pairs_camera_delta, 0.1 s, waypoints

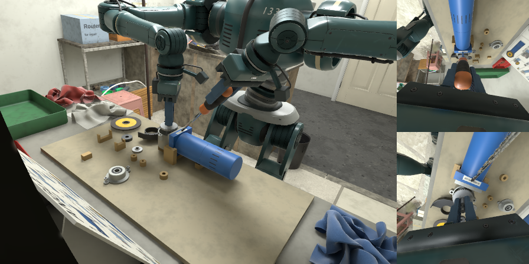R -80 -35 745, -7 88 47, -5 47 -88, 11. L 43 -79 618, -55 47 69, -74 11 -66, 29. Base. Camera 438, 7 -88 -47

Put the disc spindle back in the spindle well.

R: position x=-2 y=+4 z=+0 grip=-11 | L: position x=+0 y=+1 z=+0 rotation rx=-0.5 ry=+0.6 rz=-0.3 grip=-29 | base forward=+0 left=+0 turn_left=+0.0
